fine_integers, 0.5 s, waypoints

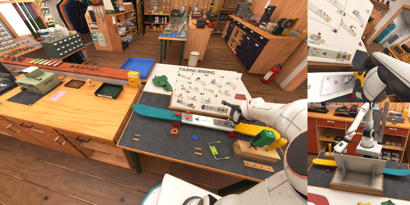R 597 -153 102, 3 -5 -100, 88 -46 5, 5, tips 24 47 155, 25 86 156, 9 62 105, -14 56 92, -30 55 83. Base. Camera 17 185 700, 66 25 -70, 36 -93 0
59656,-15305,10152,26416,15948,54,529,2409,4742,15506,2532,8618,15641,915,6182,10496,-1406,5577,9154,-3001,5465,8319,0,0,0

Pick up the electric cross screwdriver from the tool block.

59663,-15355,10545,26429,15960,36,887,2408,4341,16007,2432,9118,16340,827,6207,11130,-1408,5659,9312,-3011,5565,8480,6,-6,0
